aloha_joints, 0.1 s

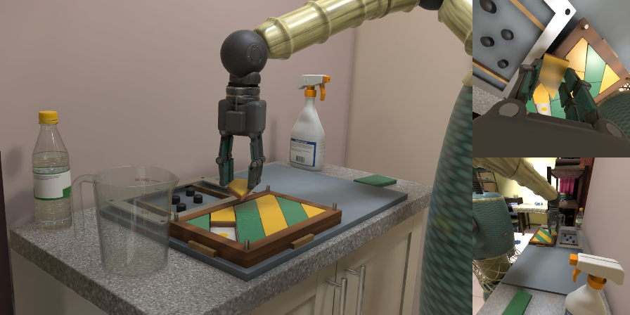R joints 129 12 69 111 -56 -68 -43, 546 154 95, 0 0 -100, -79 -62 0, 43. Torso joints 477. Camera -199 655 339, 81 -54 -23, -54 -84 3
[2.244, 0.206, 1.203, 1.943, -0.985, -1.190, -0.742, 0.38, 0.477]

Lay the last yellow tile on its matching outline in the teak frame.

[2.240, 0.144, 1.254, 1.954, -0.979, -1.182, -0.770, 0.31, 0.478]
